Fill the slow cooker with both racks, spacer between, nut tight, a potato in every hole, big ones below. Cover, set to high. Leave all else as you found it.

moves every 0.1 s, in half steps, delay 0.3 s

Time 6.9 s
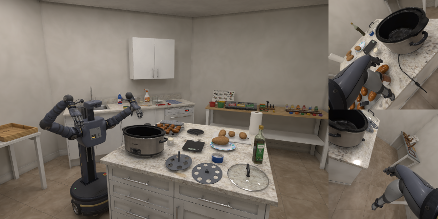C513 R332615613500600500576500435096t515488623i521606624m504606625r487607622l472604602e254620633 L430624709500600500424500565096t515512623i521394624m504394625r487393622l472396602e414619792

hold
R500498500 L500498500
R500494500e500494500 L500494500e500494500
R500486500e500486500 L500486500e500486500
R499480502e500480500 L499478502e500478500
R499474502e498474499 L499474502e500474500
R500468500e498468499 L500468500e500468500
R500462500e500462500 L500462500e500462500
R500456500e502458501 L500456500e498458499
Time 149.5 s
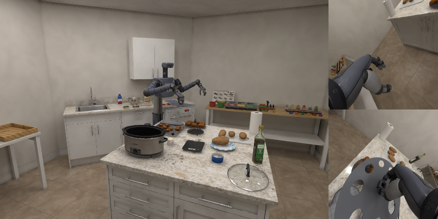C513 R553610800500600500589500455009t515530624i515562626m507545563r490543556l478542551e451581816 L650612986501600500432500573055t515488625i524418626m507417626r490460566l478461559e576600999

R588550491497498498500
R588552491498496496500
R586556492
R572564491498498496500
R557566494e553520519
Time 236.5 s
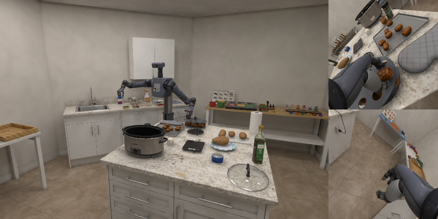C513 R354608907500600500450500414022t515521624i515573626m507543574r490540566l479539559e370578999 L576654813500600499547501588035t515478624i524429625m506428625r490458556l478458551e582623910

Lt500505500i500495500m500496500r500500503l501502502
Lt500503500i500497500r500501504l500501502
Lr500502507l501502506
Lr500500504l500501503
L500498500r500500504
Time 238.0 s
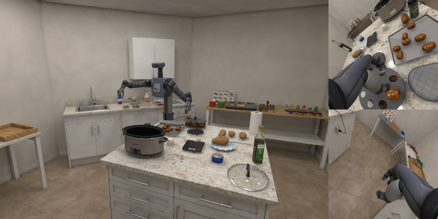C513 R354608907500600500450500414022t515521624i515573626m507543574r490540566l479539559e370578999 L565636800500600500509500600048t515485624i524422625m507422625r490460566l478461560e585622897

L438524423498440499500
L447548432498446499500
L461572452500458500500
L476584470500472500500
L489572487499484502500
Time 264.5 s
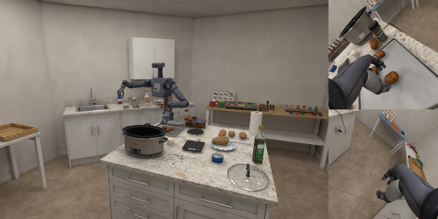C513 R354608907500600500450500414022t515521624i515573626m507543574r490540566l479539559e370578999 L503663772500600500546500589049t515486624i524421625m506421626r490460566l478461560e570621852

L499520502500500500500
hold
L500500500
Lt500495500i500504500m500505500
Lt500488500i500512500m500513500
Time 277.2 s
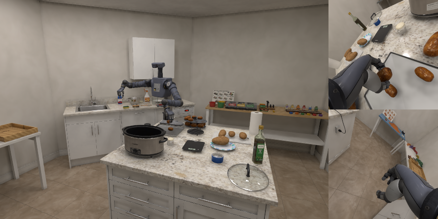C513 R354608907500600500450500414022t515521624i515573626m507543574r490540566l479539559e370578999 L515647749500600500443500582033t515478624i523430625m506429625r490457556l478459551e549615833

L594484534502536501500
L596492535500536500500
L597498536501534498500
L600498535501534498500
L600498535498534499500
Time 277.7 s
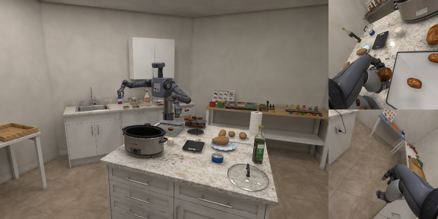C513 R354608907500600500450500414022t515521624i515573626m507543574r490540566l479539559e370578999 L538636758499600500473500596033t515478624i523430625m506429625r490457556l478459551e575608844

L600500535498534499500
L600500535501534498500
L600500535501534498500
L599500537501534498500
L596506535501536498500
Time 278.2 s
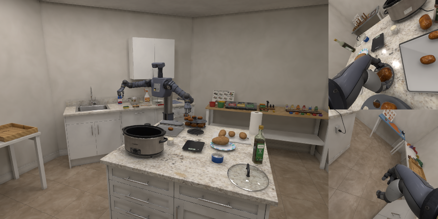C513 R354608907500600500450500414022t515521624i515573626m507543574r490540566l479539559e370578999 L565636767500600500505500600033t515478624i523430625m506429625r490457556l478459551e586612864

L582528529500536500500
L565552524500534500500
L540566514501526498500
L518564506499516497500
L505552503
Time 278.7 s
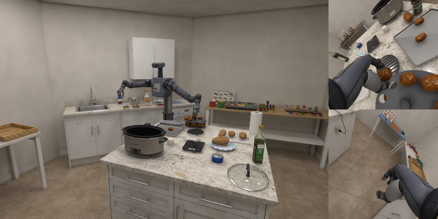C513 R354608907500600500450500414022t515521624i515573626m507543574r490540566l479539559e370578999 L590640776500600500537500593033t515478624i523430625m506429625r490457556l478459551e590610873

L500538500500502500500t501488498i500506499m500506498
L499520502t500496499i500502499m500502499
Lt500501500i500499500m500499500
L500500500t500502500i500498500m500498500
Lt500503500i500496500m500497500
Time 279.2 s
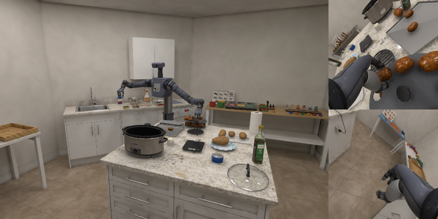C513 R354608907500600500450500414022t515521624i515573626m507543574r490540566l479539559e370578999 L594654777500600500547500588034t515478624i524430626m506429625r490457556l478459551e589613873

Lt500504500i500496500m500496500
Lt500504500i500495500m500496500r500500503l500500503
Lr500501504l500501503
Lr500502507l501502506
Lr500501504
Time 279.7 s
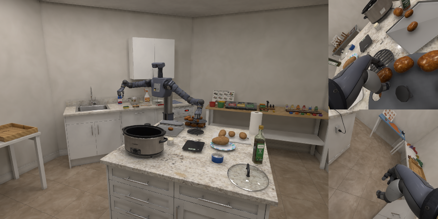C513 R354608907500600500450500414022t515521624i515573626m507543574r490540566l479539559e370578999 L594654777500600500547500588042t515482624i524425625m506425625r490457556l478459551e588614873

L500496500r500499503l500500503
L500478500r500500502l500500502
L496456500r500500502l500500502
L481432496500498500500
L463418492497496498500r500501501
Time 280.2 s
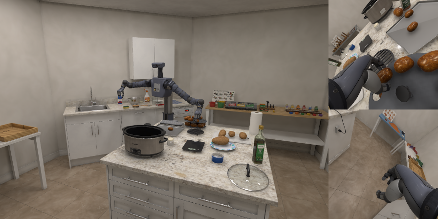C513 R354608907500600500450500414022t515521624i515573626m507543574r490540566l479539559e370578999 L594653777500600500547500588047t515484624i524422625m506423625r490458563l478460557e588613873

L435432488488496497500r500501501e504498509
L411458486480496495500
L399480483473496494500r500500501
L394490480471496495500
L393496477479496497500
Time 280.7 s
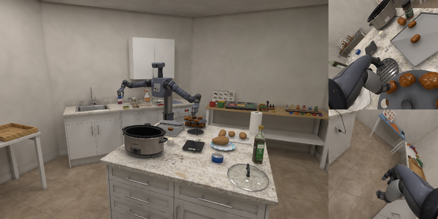C513 R354608907500600500450500414022t515521624i515573626m507543574r490540566l479539559e370578999 L583636775502600493544505589047t515484624i524422625m506423625r490460565l479461559e590611873

L391498476488496497500m500499500
L392500475499496502500
L393502473509496505500t500501500i500499500
L394506471519496507500
L398514473526496508500m500499500
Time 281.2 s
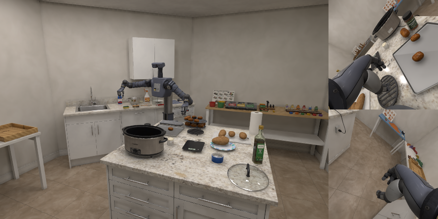C513 R354608907500600500450500414022t515521624i515573626m507543574r490540566l479539559e370578999 L554634769507597476541519589047t515484624i524422625m506422625r490460566l479461559e585618874

L408532475526496508500i500499500
L420554479522496506500
L442574485513496505500
L464586491505498503500
L483574497
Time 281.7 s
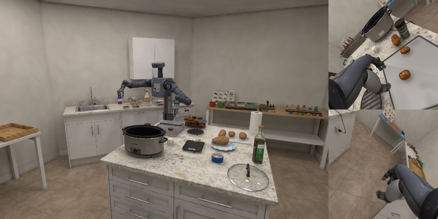C513 R354608907500600500450500414022t515521624i515573626m507543574r490540566l479539559e370578999 L527639762502600495537504593049t515485624i524421625m506421625r490460566l479461559e577614853

L493552500499500502500
L497528501
hold
hold
hold
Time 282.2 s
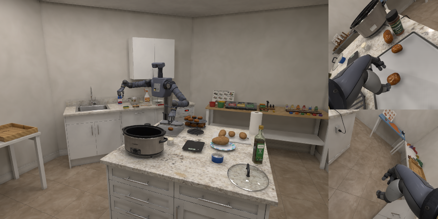C513 R354608907500600500450500414022t515521624i515573626m507543574r490540566l479539559e370578999 L519657760500600500535500594049t515485624i524421625m506421625r490460566l479461559e570619850

L502518501
L502538501
L502554501502498501500
L502560501
L502554501
L500538500
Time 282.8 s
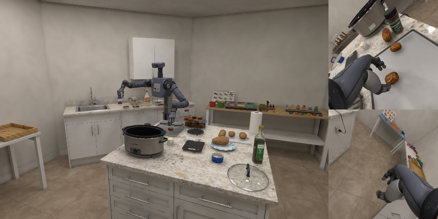C513 R354608907500600500450500414022t515521624i515573626m507543574r490540566l479539559e370578999 L519662760500600500535500594049t515485624i524421625m506421625r490460566l479461559e569621851

L500520500
hold
hold
Lt500496500i500504500m500504500
Lt500488500i500512500m500512500
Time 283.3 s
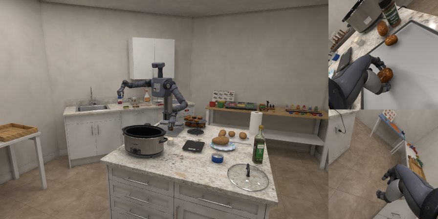C513 R354608907500600500450500414022t515521624i515573626m507543574r490540566l479539559e370578999 L519674761500600501535500594049t515485624i524421625m506421625r490460566l479461559e566624853

Li500512500m500512500
Lt500489500i500511500m500511500
Lt501497499i499500499m500501499
Lt502489497i499502498m500502497r500500497l500500498
Lt502482496i499505498m500505497
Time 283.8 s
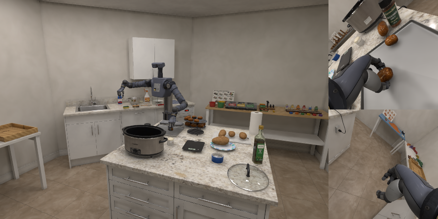C513 R354608907500600500450500414022t515521624i515573626m507543574r490540566l479539559e370578999 L520674760500600500534500594035t514479625i524430626m506429626r490460566l479461559e566624853

Li499507498m500507497r500500497l501500497
L500498500i499510499m500509498r500500497
L500486500t501485496i499510498r500500497l501499498
L500474500l501499498
L500462500r500500497l500500498
